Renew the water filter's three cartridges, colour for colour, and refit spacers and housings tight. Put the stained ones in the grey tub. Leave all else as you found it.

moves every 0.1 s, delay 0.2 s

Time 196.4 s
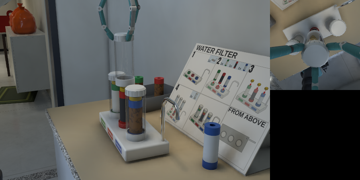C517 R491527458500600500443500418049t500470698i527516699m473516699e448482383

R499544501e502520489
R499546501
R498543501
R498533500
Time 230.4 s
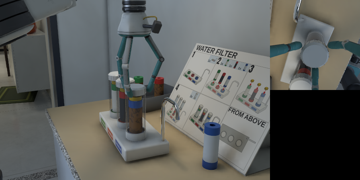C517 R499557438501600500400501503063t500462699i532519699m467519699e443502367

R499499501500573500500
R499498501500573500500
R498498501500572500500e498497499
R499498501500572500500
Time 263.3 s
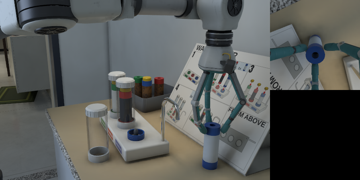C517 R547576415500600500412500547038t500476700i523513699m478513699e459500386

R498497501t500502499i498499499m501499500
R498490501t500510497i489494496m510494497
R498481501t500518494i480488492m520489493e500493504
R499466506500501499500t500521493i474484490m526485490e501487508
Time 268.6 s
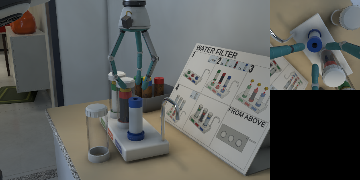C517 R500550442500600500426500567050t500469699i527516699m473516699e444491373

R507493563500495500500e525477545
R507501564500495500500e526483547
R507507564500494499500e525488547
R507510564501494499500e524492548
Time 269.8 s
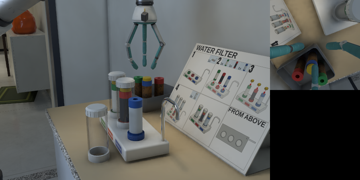C517 R508557506500600499414500551052t500468699i528516699m472516699e467479427

R503518529e507512526
R501513518e504509514
R500507508
R499502503
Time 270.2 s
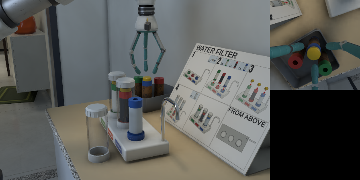C517 R510564520500600499413501548052t500468699i528516699m472516699e470483439

hold
hold
R499504501t500502500i498499500m502499500
R499509502t500504500i496498500m503498500
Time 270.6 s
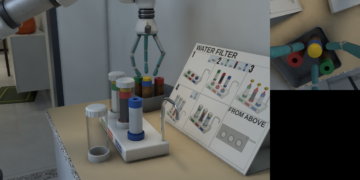C517 R510566522500600499412501548052t500468699i528516699m472516699e470483439

R499512502i496498500m503498500
R499509501t500504500i496498500m503498500
R499505501t500504500i496498500m503498500
R499502500501500500500i496498500m503498500
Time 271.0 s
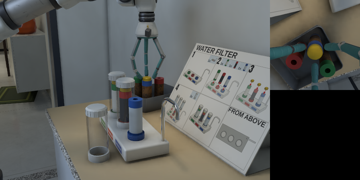C517 R510570522500600499412501548043t500472699i524514699m475514699e471485440

Rt500504500i496498500m503498500
R499500500i496498501m503498501
Rt500504501i497498501m503499501
R498497501t500503500i496497500m504498500
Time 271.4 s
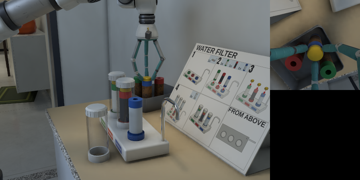C517 R511570522500600500413500548033t500478699i519511700m479512699e471486439

R498491501t500499500i499499499m505497500
R499484499t500504499i494496498m505497499
R504478488t500510497i487493495m511494496e497492494
R509475475500502500500t500512496i486493495m512494495e495490483
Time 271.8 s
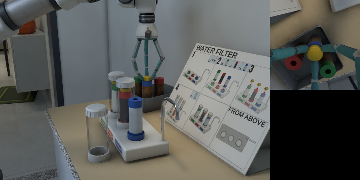C517 R510568522500600500412500548030t500478699i518510700m481510700e471485439

R513476458500504500500t500510497m512493495e495493469
R515478446500505500500i487492496e494496459
R513483438500506500500i487491496e493499453
R509486435499506500500e490500450
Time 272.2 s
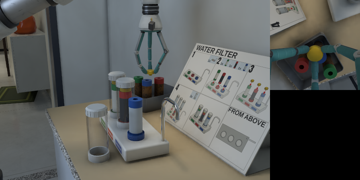C517 R515560509500600500414500552028t500480699i517511699m481511699e468482429

R503489434499507500500e487501448
R498490434499508500500e485504447
R493492433499508500500e482507445
R489493434499508500500e479510444
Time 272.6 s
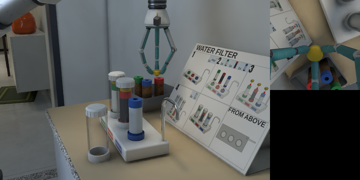C517 R517556486500600500419500559028t500480699i517510700m482510699e464481410

R483495435500507500500e475510444
R479496436500507500500
R474498438499507500500
R470500441499506501500
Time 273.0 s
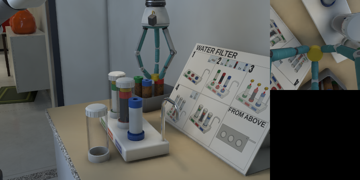C517 R513555462501600501425500566028t500480699i517510700m482510699e455485389

R468503449499505501500
R470504457499504501500e472523461
R476506471499503500500
R484506483
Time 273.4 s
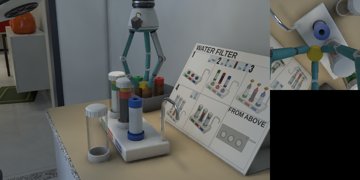C517 R503556442500600500429500571028t500480699i517510700m482510699e444493372

R491504493
hold
hold
hold
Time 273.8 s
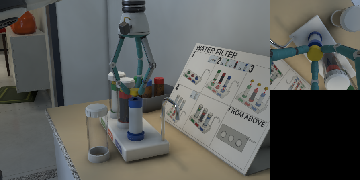C517 R499558438500600500430501572028t500480699i517510700m482510699e441496368

hold
R499501500
R498504499
R498507499
R498508500
R499507501
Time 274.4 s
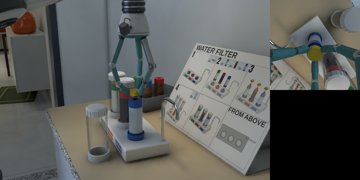C517 R499559437500600500430501572028t500480699i517510700m482510699e440497367

R499504501
hold
R498500500
hold
